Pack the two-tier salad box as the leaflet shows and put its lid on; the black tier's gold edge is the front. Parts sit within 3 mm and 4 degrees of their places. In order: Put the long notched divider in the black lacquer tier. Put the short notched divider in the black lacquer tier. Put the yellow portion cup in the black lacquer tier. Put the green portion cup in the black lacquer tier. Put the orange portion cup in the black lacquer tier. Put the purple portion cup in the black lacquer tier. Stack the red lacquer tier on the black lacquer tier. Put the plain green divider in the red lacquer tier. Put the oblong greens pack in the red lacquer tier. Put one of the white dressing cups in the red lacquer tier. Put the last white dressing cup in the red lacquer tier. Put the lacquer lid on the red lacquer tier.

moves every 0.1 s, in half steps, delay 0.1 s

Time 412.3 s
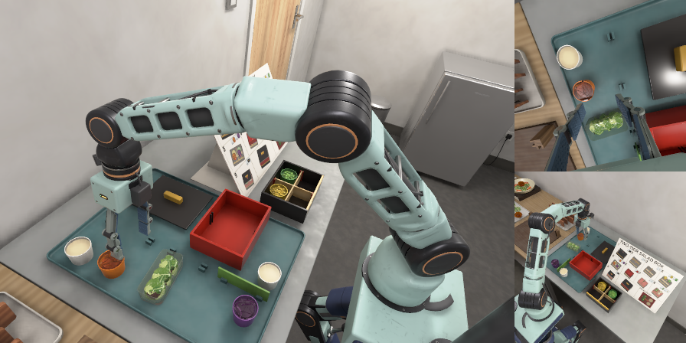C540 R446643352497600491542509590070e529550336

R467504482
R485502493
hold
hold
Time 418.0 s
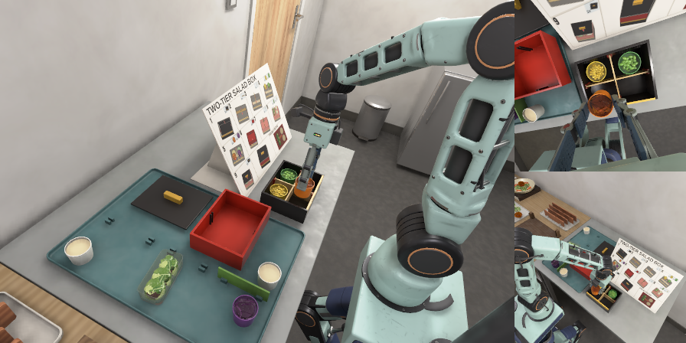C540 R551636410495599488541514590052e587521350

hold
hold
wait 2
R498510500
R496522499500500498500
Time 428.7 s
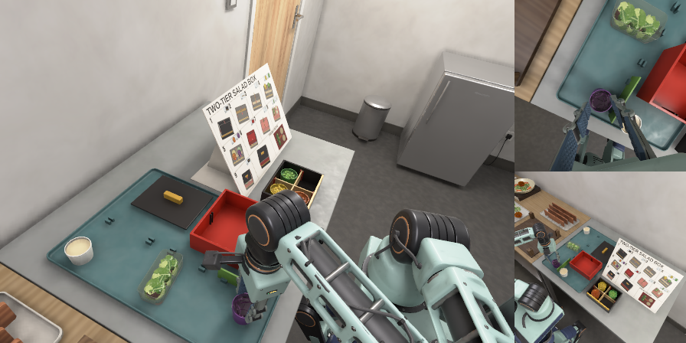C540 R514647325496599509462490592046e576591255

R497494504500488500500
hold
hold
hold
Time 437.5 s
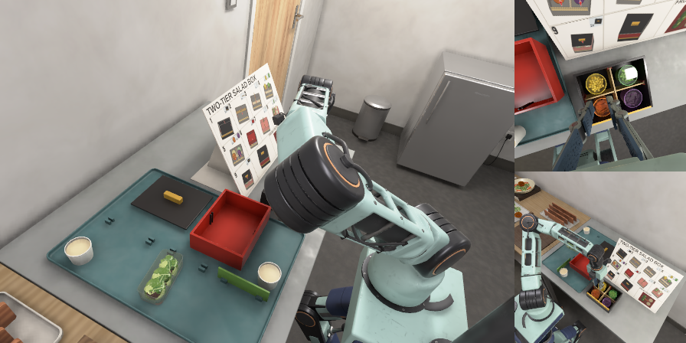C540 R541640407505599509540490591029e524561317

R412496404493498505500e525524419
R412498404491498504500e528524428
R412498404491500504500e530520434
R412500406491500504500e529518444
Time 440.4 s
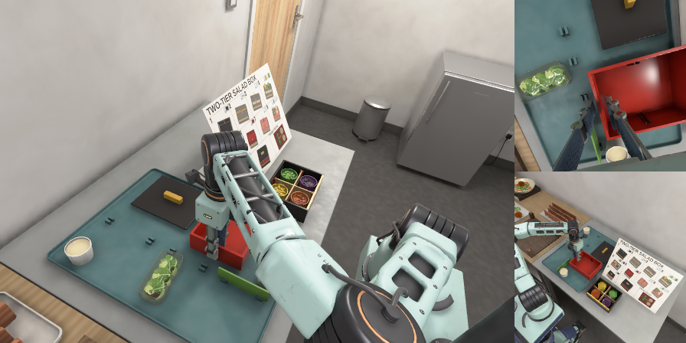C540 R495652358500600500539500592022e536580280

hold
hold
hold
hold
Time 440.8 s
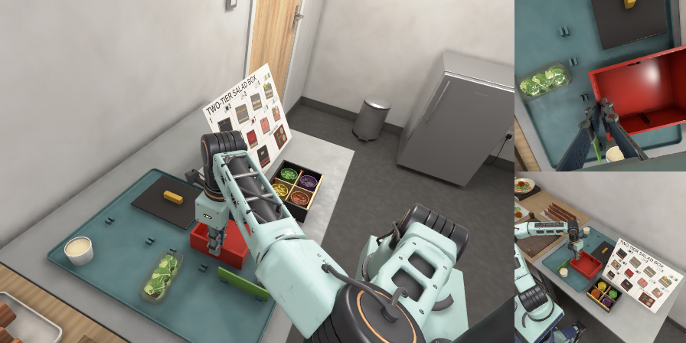C540 R495652358500600500539500592005e536580280

hold
R500484500
R502466498
R513446494e517478497
R526432491e526474491
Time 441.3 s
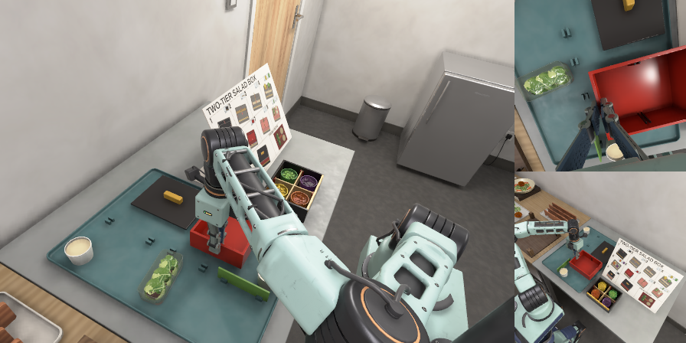C540 R495649358500600500539500592005e537578281

R544434494e533472488
R557444502500500500500e532472490
R563460520e521476498
R568470539e506474511
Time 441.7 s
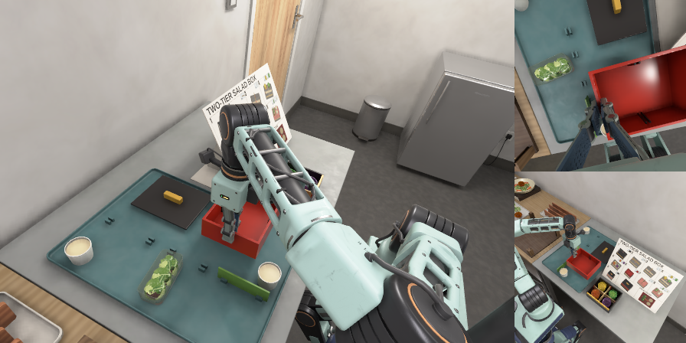C540 R504636357499600500540501592005e544572278

R565480565502502498500e488470530
R561488587e472466550
R556496604e458464572
R550500615502502498500e451464587
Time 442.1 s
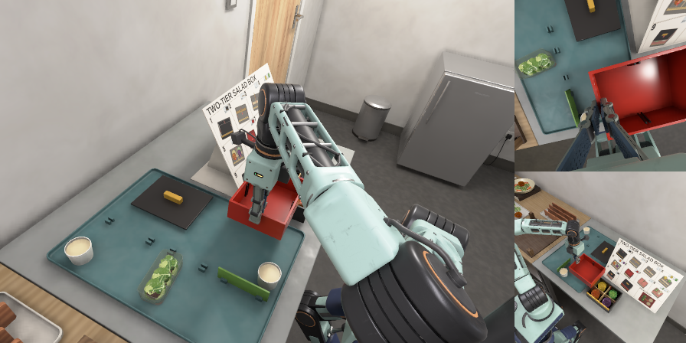C540 R518631370499600499540501592005e542565285

R541502607e457470588
R530504589e468480575
R521504563
R513502539
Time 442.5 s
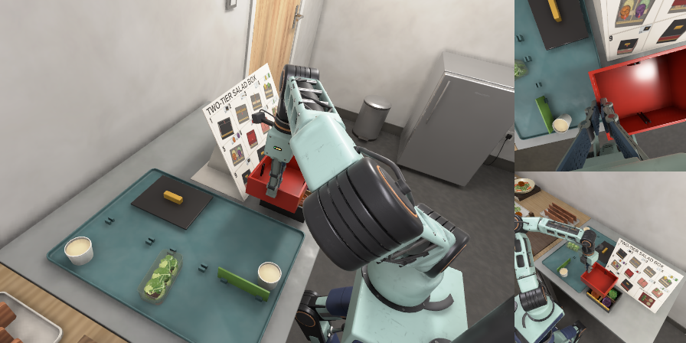C540 R527632392499600498541502591005e533557305

R505500517
hold
hold
R500498500502500498500
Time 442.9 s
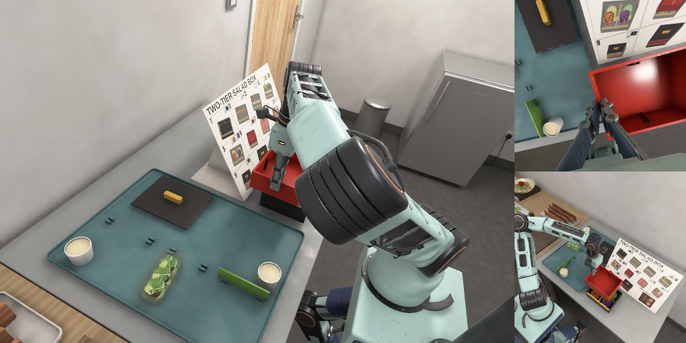C540 R529632397499600499541501591005e532556309

hold
hold
hold
R515500509502500500500
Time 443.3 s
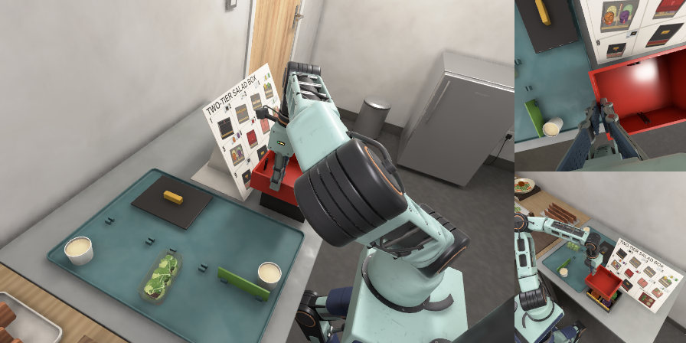C540 R529632397499600500541500591005e532556309

R530500516504500503500
R542504524503502505500
R544508524503502505500e501484529
R533512518501500504500e498490522
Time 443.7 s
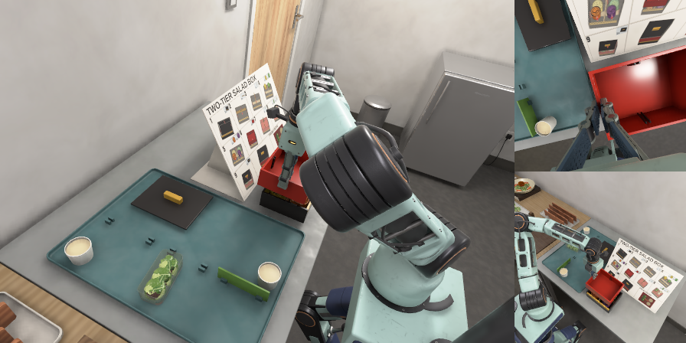C540 R536633401496600501541501591005e533553312

R519514510502500502500
R508516503
R502516502
R502512500
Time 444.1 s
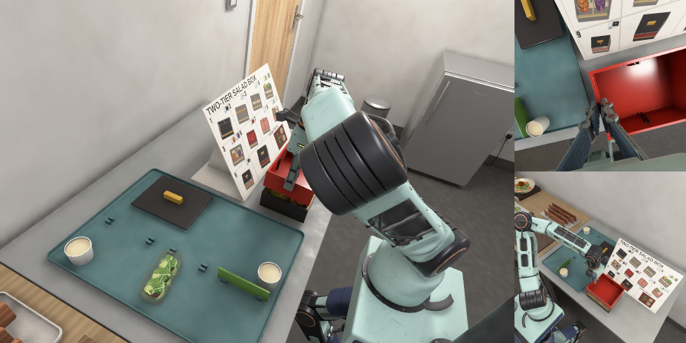C540 R540637403494600501541502591005e533551316

R504508501
R508504503
R509502504
R506504501500500498500
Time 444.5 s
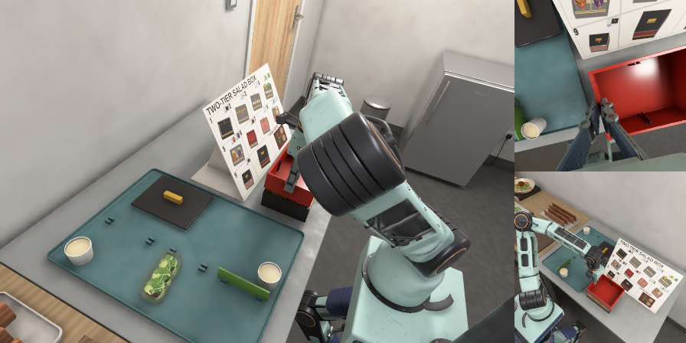C540 R541638403495600501541501591005e532552316

R500508500503500494500
R496508499503500492500
R494508499503500494500
R496506499503500496500
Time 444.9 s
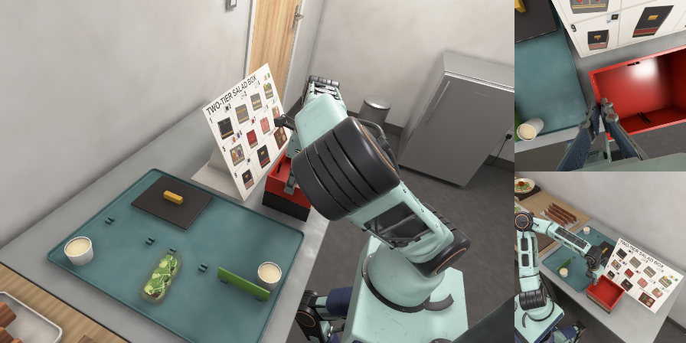C540 R541640403498600502541499591005e531553316

R496506499
hold
hold
R500498500502500500500
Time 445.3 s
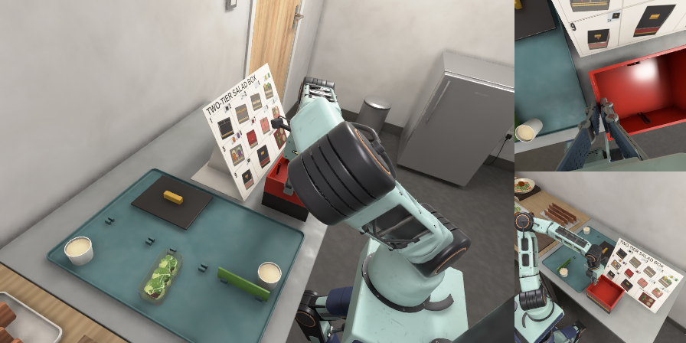C540 R540641403500600502541498591005e530555315

hold
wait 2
R500500500500500500512
hold
hold
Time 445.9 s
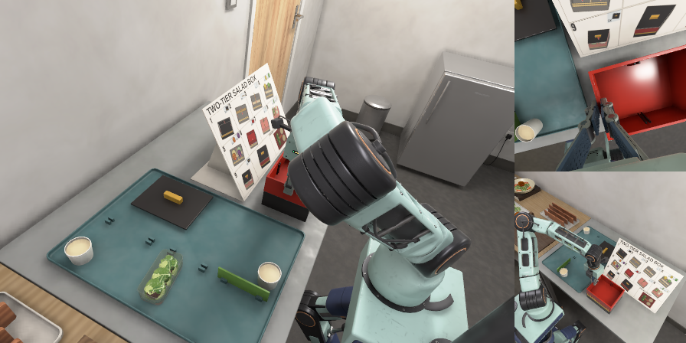C540 R540641403500600502541498591007e530554315

hold
hold
hold
R500490500
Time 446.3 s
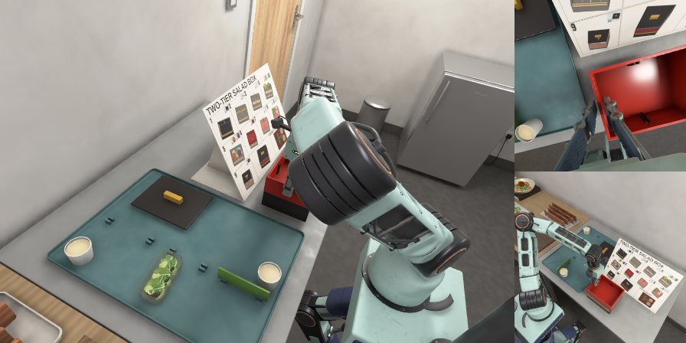C540 R540641403500600502541498591018e530554315

R500476500
R498464498500500502500
R495458493
R489468473e510506469
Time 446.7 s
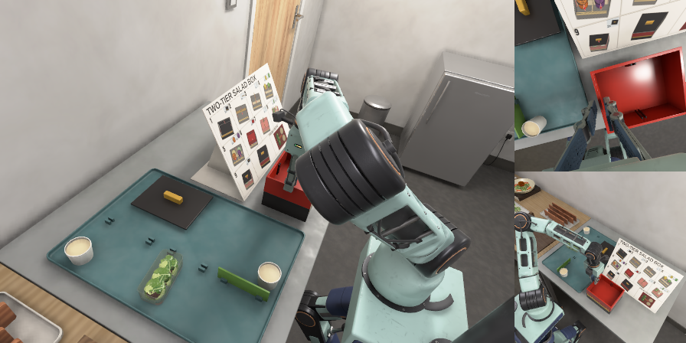C540 R540635403499600502541498591018e532553314

R479484449500500500508e510520447
R466502420e517532422
R459514403498502500500e525540407
R455522394e534548405
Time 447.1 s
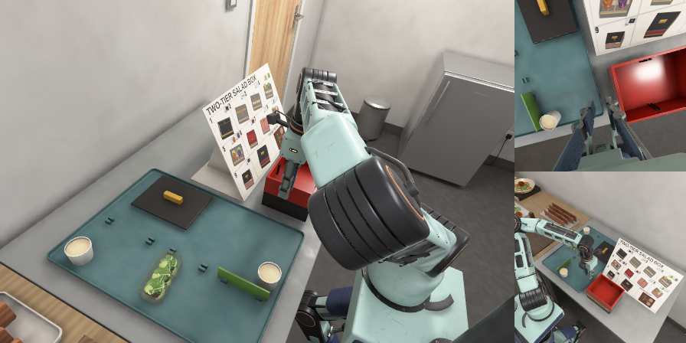C540 R534632389499600503541498591026e535557302

R457526392496500499500e539550410
R457530392e544550415
R455532392e549550424
R455532392496500499500e552548430
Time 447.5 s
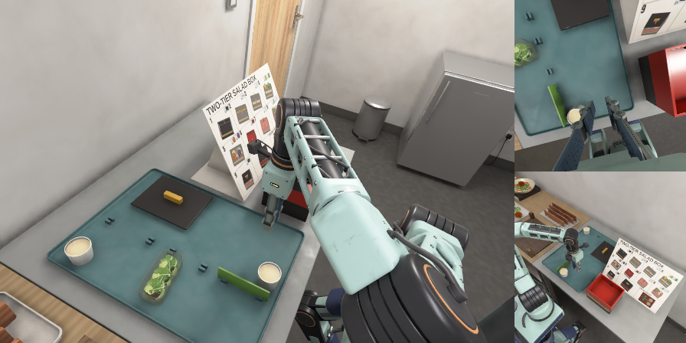C540 R524638366500600502541498591026e543568281

R456530396e551544442
R463526412496500501500e545536455
R470520429
R479514451
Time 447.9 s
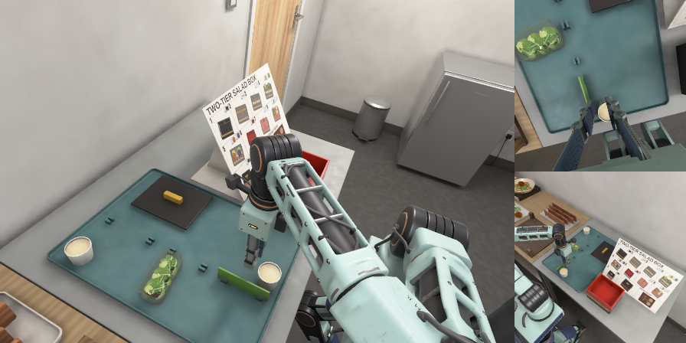C540 R515644346500600501541499591026e554579267

R487508471
R492504486
hold
hold
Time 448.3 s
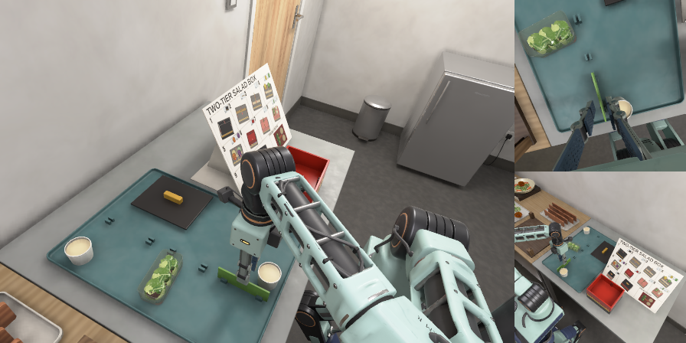C540 R513646340500600500542500591026e558581264

hold
hold
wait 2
R498510500
R494524501
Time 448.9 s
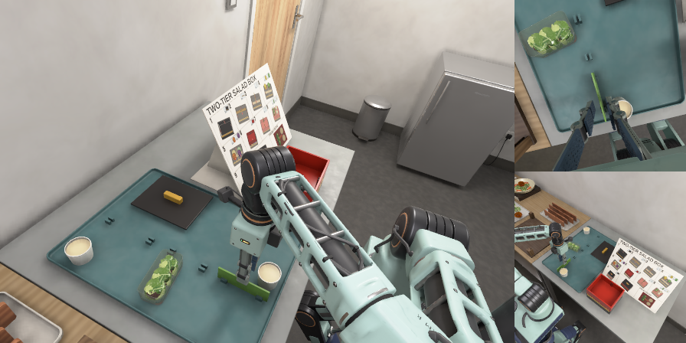C540 R513646340500600500542500591026e558581264

R496538501e491522496
R498546500e491526496
R500540500e494520497
R500526500
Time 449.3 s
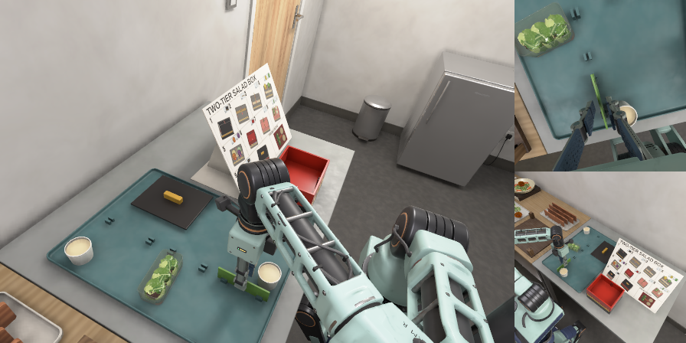C540 R512653340500600500541500591026e557584264

R500512500
hold
hold
R500500500500500500474
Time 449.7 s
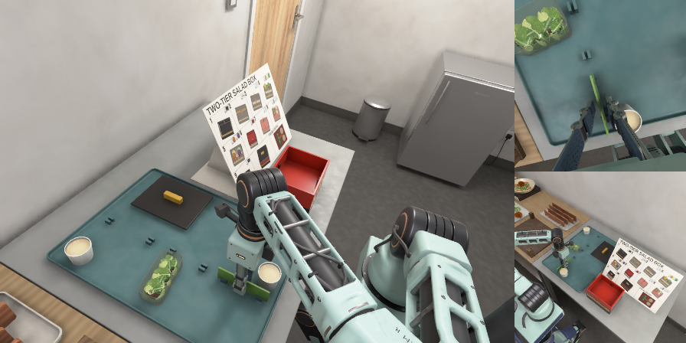C540 R512657340500600500541500591026e556586264

hold
hold
hold
hold
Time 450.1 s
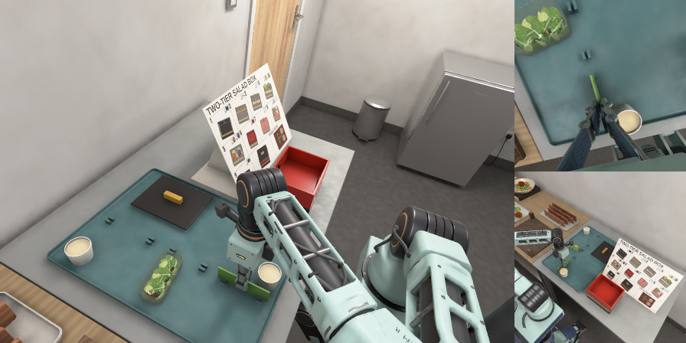C540 R512657340500600500541500591003e556586264

hold
hold
hold
R500486500
R500470500
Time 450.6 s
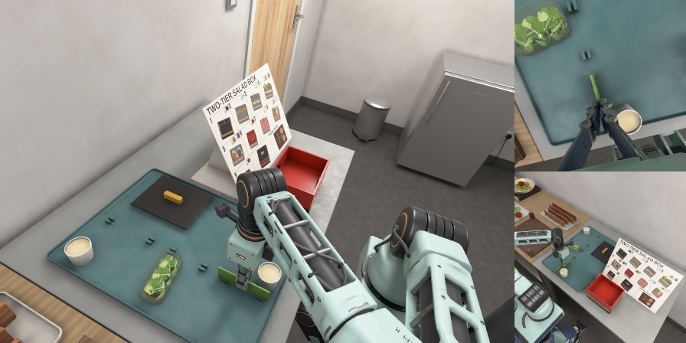C540 R512657340500600500541500591003e556586264

R503452505e503478505
R506438511e501474508
R510434522500500500500e495466515
R514436533e490464521
